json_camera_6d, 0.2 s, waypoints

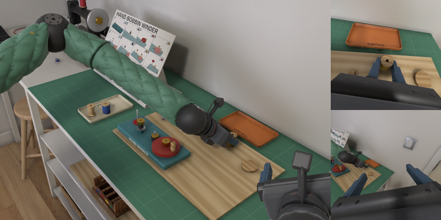R 247 101 610, 34 -36 87, 87 -22 -44, 110. L 217 95 1107, 68 33 66, 48 48 -74, 29. Camera 716, 1 -84 -54
{"right": {"position": [0.247, 0.101, 0.610], "rotation": [-0.350, -0.906, -0.239, 0.871, -0.221, -0.438], "gripper": 0.110}, "left": {"position": [0.217, 0.095, 1.107], "rotation": [0.556, -0.815, -0.167, 0.480, 0.478, -0.736], "gripper": 0.029}}

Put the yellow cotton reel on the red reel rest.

{"right": {"position": [0.247, 0.101, 0.610], "rotation": [-0.351, -0.905, -0.238, 0.871, -0.222, -0.438], "gripper": 0.110}, "left": {"position": [0.207, 0.082, 1.102], "rotation": [0.555, -0.815, -0.166, 0.480, 0.477, -0.736], "gripper": 0.018}}
